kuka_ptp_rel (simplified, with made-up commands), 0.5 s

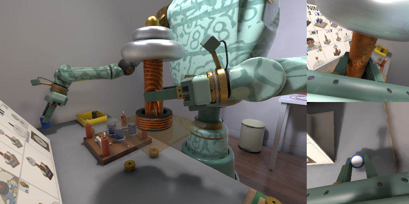R joints 36 26 -12 58 54 -69 3, 612 -391 848, 50 7 -86, 16 -99 1, 29. L joints 13 52 -51 121 33 -4 7, 392 82 987, 57 -81 -17, -82 -57 -1, 42. Torso joints 406. Base. Camera 589 339 1046, -59 -77 -23, -79 61 -2

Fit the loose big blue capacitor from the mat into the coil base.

R: PTP_REL {A1 -9.37, A2 4.18, A3 1.86, A4 29.00, A5 8.67, A6 -19.78, A7 14.57}
R: GRIP(18.9)
L: PTP_REL {A1 0.05, A2 0.00, A3 -0.03, A4 -0.03, A5 0.02, A6 0.00, A7 0.01}
L: GRIP(32.1)
